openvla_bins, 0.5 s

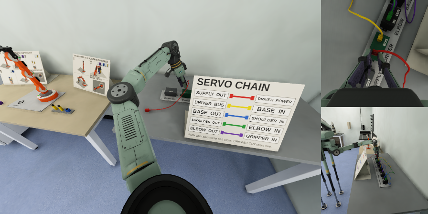R 156 -148 729, 44 62 65, 22 62 -75, 16. Base. Camera 501, 0 -72 -70

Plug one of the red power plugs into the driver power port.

130 134 134 131 123 126 15 128 128 128
